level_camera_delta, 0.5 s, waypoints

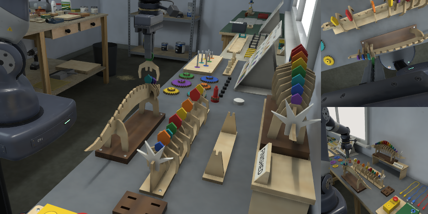R -26 245 927, 0 100 -1, -34 0 -94, 5. Base. Camera 491, 2 42 91, 100 -4 0

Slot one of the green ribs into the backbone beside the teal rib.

R489539505501500500495 B500500500
